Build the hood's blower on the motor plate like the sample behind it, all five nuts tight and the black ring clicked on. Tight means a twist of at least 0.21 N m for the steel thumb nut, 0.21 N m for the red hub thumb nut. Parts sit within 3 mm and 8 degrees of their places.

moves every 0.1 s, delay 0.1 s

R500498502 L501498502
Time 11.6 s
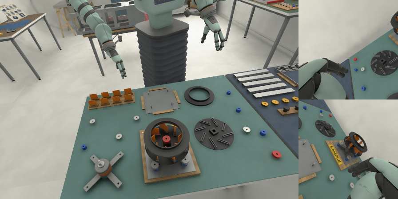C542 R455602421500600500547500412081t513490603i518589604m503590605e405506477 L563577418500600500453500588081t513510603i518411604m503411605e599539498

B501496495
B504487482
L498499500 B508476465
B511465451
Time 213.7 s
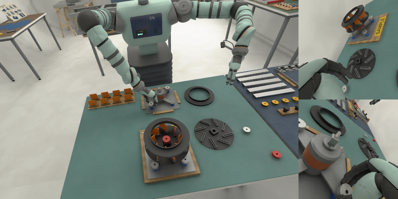C542 R490648406502600502587499450019t512521605i520551604m505555605e438539427 L588616403500600501539499592047t512491604i520431605m505431606e621565493

R497498498499552502500e530499506 Le499501497
R497498498499552501500e519506502
R497498499500551501500t499519494i499494499e510515498
R498498501500550501500e501523494
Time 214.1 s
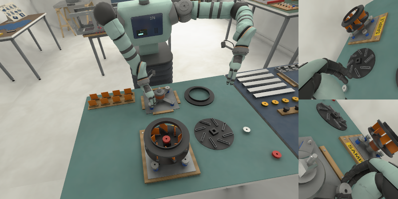C542 R490648405501600500526500403019t515522604i520553605m505556605e451538430 L588616403500600500539500592047t512491604i520431605m505431606e621565493

R498498502501541501500e498522494
R498498502501529500500e502515497
R498498502500515500500
R499498503
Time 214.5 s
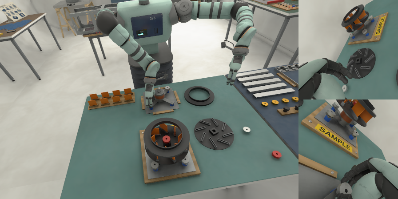C542 R490648404500600500466500406019t514523604i520553605m505557606e452545428 L588616403500600501539500592047t512491604i520431605m505431606e621565493

hold
hold
R497499502t499513496i499495498m500491496
R495499502t499505499i500498499m500497499
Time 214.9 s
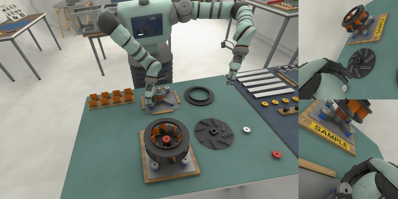C542 R490648404500600500462500408019t514523604i520553605m505557606e453546428 L588616403500600500539500592047t512491604i520431605m505431606e621565493

R496498502500498500500t500499500i500501500m500501500
R496498502500497500500t499499500i500501500m500502500
R497499501501494500500t499499500i499502500m500502500e487506496
R498499501501488500500t499498500i499502500m500503500e476513493
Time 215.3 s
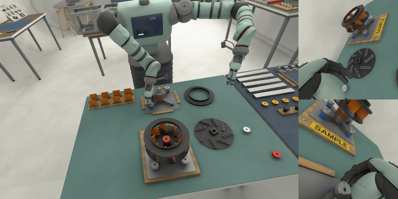C542 R489647405499600500465500406024t515521605i521556606m505558606e452545428 L588616403500600500539500592047t512491604i520431605m505431606e621565493

R499500501500476499500t499495500i499506500m500505500e464516492
R499500500500463499500t498493500i500508500
R499499500500454499500
R500498501500448499500t499498500i500503500e461499501
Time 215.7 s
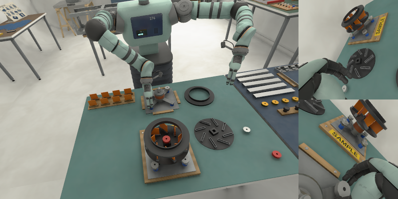C542 R489648404499600501505501400035t514516605i520563606m505563606e438550425 L588616403500600500539500592047t512491604i520431605m505431606e621565493

R500499501500445499500
R499499502500445499500i500499500e477495503
R499499502500445499500
R499498501500445500500
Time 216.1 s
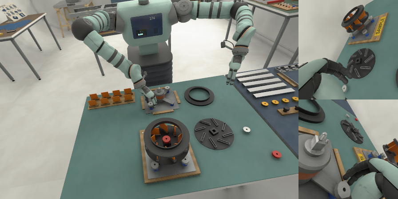C542 R489648405500600500575500434037t513515605i520564606m505564606e424548426 L588616403500600500539500592047t512491604i520431605m505431606e621565493

R499497500500445500500
R499499502500445500500e507509498
R498499502500445500500
R496499501500445500500
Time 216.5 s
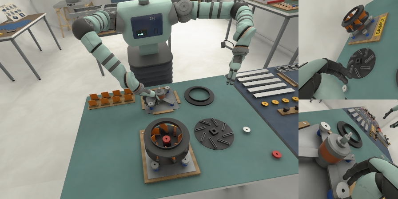C542 R490648404500600499599500510036t513515605i520564606m505564606e425548425 L588615403500600500539500592047t512491604i520431605m505431606e621565493

R498500502501446500500
R499499501501446501500
R499499501500446501500
R500498502500446500500
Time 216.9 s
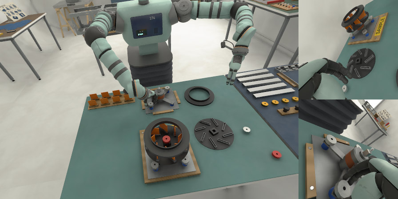C542 R489648404500600500560500580036t513515605i520564606m505564606e435557424 L588616403500600500539500592047t512491604i520431605m505431606e621565493

R500498502500447500500
R499499502499447500500e540520508
R499499502499446500500e531519509
R499499502500446501500e526513510
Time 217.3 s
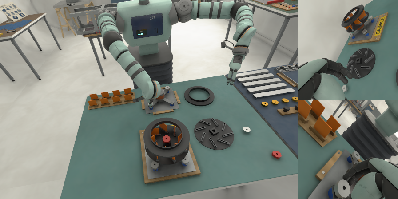C542 R489648404501600500484500599036t513515605i520564606m505564606e453565427 L588616403500600500539500592047t512491604i520431605m505431606e621565493

R498498501499446501500e522503507
R499499501499446501500
R499498502499446500500e511486502
R499498502500446500500
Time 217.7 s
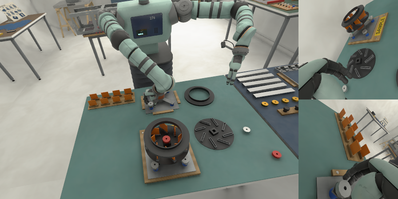C542 R489648404500600500418500557036t513515605i520564606m505564606e461565430 L588616403500600500539500592047t512491604i520431605m505431606e621565493

R499498501500446500500
R499498501499446500500e499479500
R499499501499447500500e489484497
R499499501500449500500
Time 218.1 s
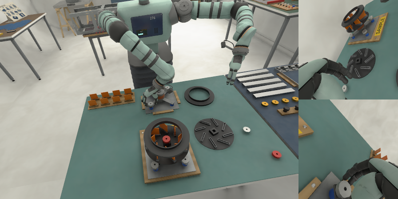C542 R489648404500600500402500478036t513515605i520564606m505564606e462556430 L588615403500600500539500592047t512491604i520431605m505431606e621565493

R499498501500459500500
R499498501500472500500
R500499501500485500500
hold
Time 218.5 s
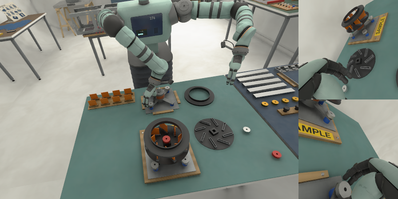C542 R489648405500600501429500430036t513515605i520564606m505564606e457549429 L588616403500600500539500592047t512491604i520431605m505431606e621565493

hold
hold
hold
hold
Re506496503
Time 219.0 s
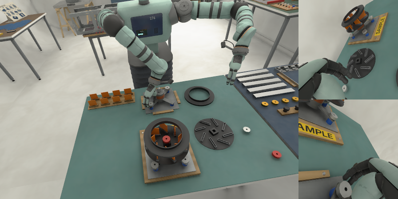C542 R490648404500600501430500429036t513515605i520564606m505564606e457549429 L588616403500600500539500592047t512491604i520431605m505431606e621565493

Re516491507
Rt500502500i500498500m500498500e521486511
R498498501t500506500i500494500m500494500e517490509
R497497501e509495505
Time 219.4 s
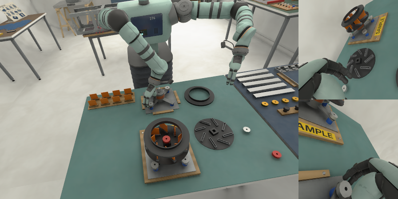C542 R489648404500600500429500429035t513515605i520563606m505563606e463545432 L588616403500600500539500592047t512491604i520431605m505431606e621565493

R497499502500501500500t499505500i500494500m500494500e502500501
R498499501500502500500t499505500i500494500m500494500e501502500
R499499501500504500500t500505500i500498500m500494500e501503500
R499499501500506500500t501506499i499497499m500497499e502504500
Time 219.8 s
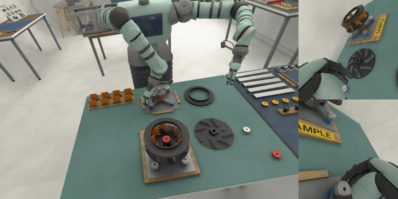C542 R489648405500600500428500431024t512520605i520557606m505557606e465543434 L588616403500600500539500592047t512491604i520431605m505431606e621565493

R499499501500510500500t502513496i499494498m500495497
R499499501500516500500t502520493i498490497m500492495
R499498500500527500500
R499498500499537500500t503520494i499489497m500490497
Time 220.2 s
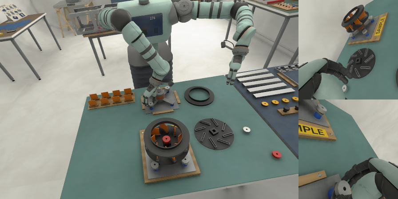C542 R489648405500600501415500447021t512522604i520556605m505556605e466545434 L588616403500600500539500592047t512491604i520431605m505431606e621565493

R499498500499545500500
R499498501500550499500
R499498501500552499500
R498498500500552500500
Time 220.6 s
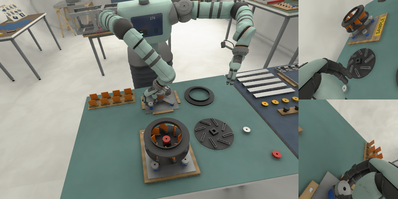C542 R489648405500600500401500514021t511522604i521556605m505556606e466554433 L588616403500600500539500592047t512491604i520431605m505431606e621565493

R498498501500552500500
R498498501500553500500
R498498501500553500500
R498499501499552500500t505520494m499491496
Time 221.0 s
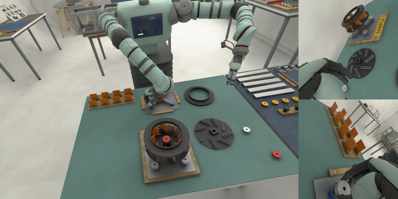C542 R489648405500600500441500580021t512522604i521556605m505555606e462565430 L588616403500600500539500592047t512491604i520431605m505431606e621565493

R498499501499552500500
R498498501500552499500
R498498501500552499500
R498499501500553500500
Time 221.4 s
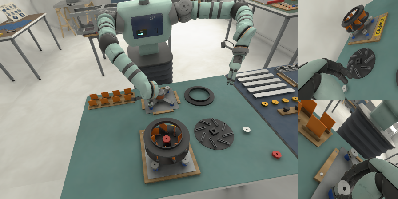C542 R489648405500600500515500599021t513522604i521556605m504555605e448567426 L588616403500600500539500592047t512491604i520431605m505431606e621565493

R498498501500553500500e453490498
R498498502499552499500
R498498502499552499500
R498498502500553499500
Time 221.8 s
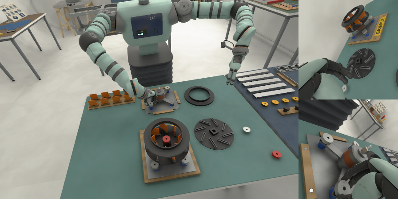C542 R489648404499600499581501559021t513522604i521556605m504555605e427562424 L588616403500600500539500592047t512491604i520431605m505431606e621565493

R499498502500553499500
R500498503500552499500
R501498503500552499500
R501498503500552500500
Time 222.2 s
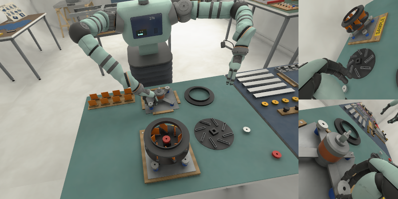C542 R489648404500600501599500483021t512522605i521556605m504555605e420551426 L588615403500600500539500592047t512491604i520431605m505431606e621565493

R501498502499553500500e541477502
R500498501499553500500e526494501
R498498501499552501500t506520493i497490497m501493497e512508498
R498498502499552501500e503523495
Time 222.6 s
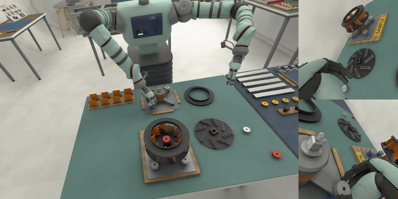C542 R489648404501600500557500418021t512521605i521555605m504554605e435541427 L588615403500600500539500592047t512491604i520431605m505431606e621565493

R498499502500552501500e503530494
R499498502501551501500
R499498502500543501500
R500498502499532501500
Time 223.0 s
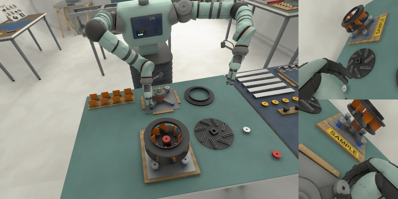C542 R489648404501600501484501401021t515521604i520556605m505554604e438551425 L588616403500600500539500592047t512491604i520431605m505431606e621565493

R500498502500518501500t501520494m500494498
R499498501500506501500
R499498501
hold
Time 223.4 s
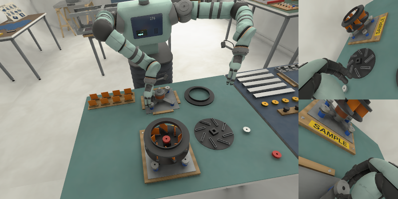C542 R489648405500600501462500408021t515522604i520556605m506554605e445551426 L588616403500600500539500592047t512491604i520431605m505431606e621565493

Rt501517495i499490497m500495498
R500498501t500507498i500496499m500498499
Rt500499500i500501500m500501500
R501498500500499500500
R501498500500498500500t500498500i499502500m500502500
R500499501500495499500t500498500i500502500m500502500
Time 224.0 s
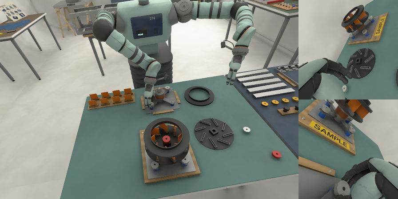C542 R489648405499600500463500407025t514519605i520558606m505556605e446551426 L588616403500600500539500592047t512491604i520431605m505431606e621565493

R499499501500490499500t500496500i500504500m500505500
R499499501500479500500t500495500i500505500m500507500
R499498501500466500500t499496500m500507500
R498498501500456500500t499498500m500504500e465499499
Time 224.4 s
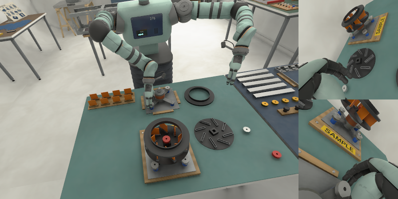C542 R489648405499600501486501401034t514516604i520562606m505562605e442551425 L588616403500600500539500592047t512491604i520431605m505431606e621565493

R498499501500450499500t499500500m500501500
R498499501500448499500e467494503
R498499501500447499500
R499498501500447500500
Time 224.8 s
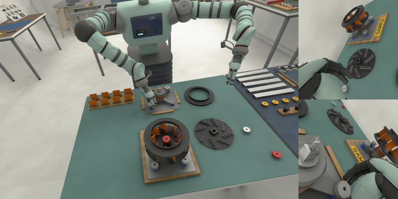C542 R489648405499600500557500418036t513515604i520564606m505564605e427550425 L588615403500600500539500592047t512491604i520431605m505431606e621565493

R499499501500447500500
R499498500500447499500
R498498500501447499500
R498498501501447500500e516511496
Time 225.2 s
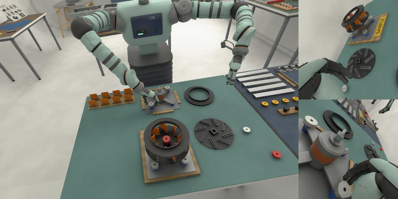C542 R490648405500600499599500484036t513515604i520564606m505564605e424547426 L588616403500600500539500592047t512491604i520431605m505431606e621565493

R498499501500447500500
R498499501500448500500
R499498501500448501500
R500498501500447501500
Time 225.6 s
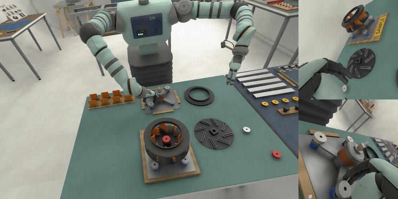C542 R489648405500600499580500560036t513515604i520564606m505564605e431553424 L588616403500600500539500592047t512491604i520431605m505431606e621565493

R500498501500448500500
R500498502500448500500e538526504
R499499502500447501500
R499499502500448501500e536520510
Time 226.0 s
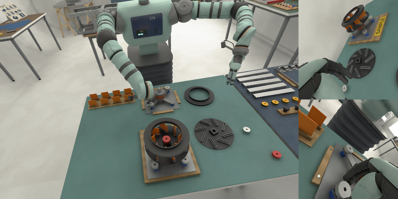C542 R489648404501600500512500599036t513515604i520564606m505564605e447562425 L588616403500600500539500592047t512491604i520431605m505431606e621565493

R500498502500448500500e528516509
R499499502500448500500e522508507
R499499502499447501500
R500498502499447500500e514489504
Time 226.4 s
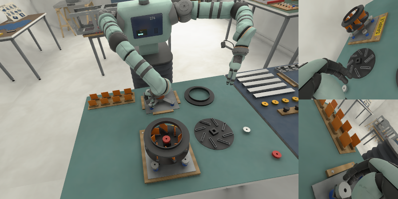C542 R489648404501600501438500579036t513515604i520564606m505564605e459567429 L588616403500600501539500592047t512491604i520431605m505431606e621565493

R499498502500447500500e506487502
R499499502500447500500
R499499501499448500500
R499498501499448500500e496480499
